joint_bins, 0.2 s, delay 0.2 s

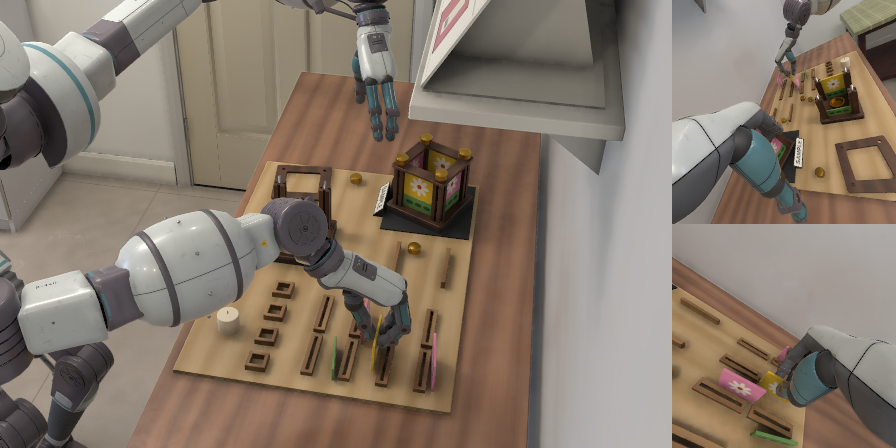R joints 137 22 -95 85 71 -62 51, 899 75 71, 4 3 -100, 95 32 5, 0, tips 21 49 153, 34 68 155, 9 68 154. L joints 24 102 25 98 125 -68 -33, 653 514 166, 0 -2 -100, -72 70 -1, 119, tips 21 14 152, 30 -130 154, 6 -130 154. Torso joints 285. Base. Camera 1351 -858 1114, -39 68 -62, 87 49 0

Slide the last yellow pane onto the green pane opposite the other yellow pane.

132 128 136 123 151 130 92 0 128 128 128 128 128 128 128 128 128 128 128 128 128 128 128 128 255 128 128 128 128 128 128 128 128 128 128 128 128 128
